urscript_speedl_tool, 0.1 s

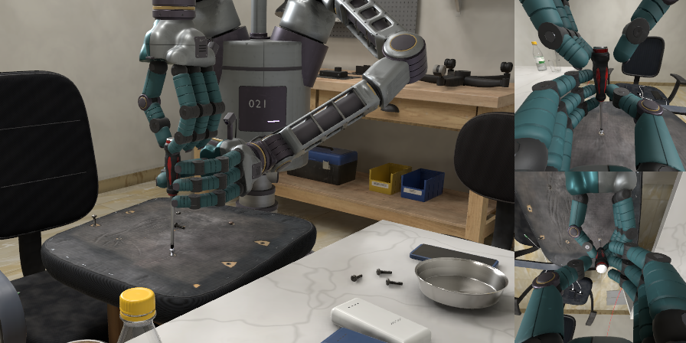R -162 244 1244, 0 100 -1, 79 0 -62, 37, tips 0 -34 232, 37 31 234, 0 31 235, -37 31 234. L -162 338 1238, -60 1 -80, -80 0 60, 18, tips 0 26 232, 37 -26 234, 0 -21 235, -37 -15 234. Camera 461, 0 25 97, 100 -1 0

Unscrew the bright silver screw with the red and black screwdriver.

speedl(in_tool([0.002, 0.024, 0.002, 0.00, 0.03, 2.00]), a=5) # right
rq_move(209) # right
set_thumb([0.000, 0.000, 0.000]) # right
set_index([0.000, 0.000, 0.000]) # right
set_middle([0.000, 0.000, 0.000]) # right
set_ring([0.000, 0.000, 0.000]) # right
speedl(in_tool([0.000, 0.000, -0.001, 0.00, 0.00, 0.00]), a=5) # left
rq_move(251) # left
set_thumb([0.000, 0.000, 0.000]) # left
set_index([0.000, 0.000, 0.000]) # left
set_middle([0.000, 0.000, 0.000]) # left
set_ring([0.000, 0.000, 0.000]) # left
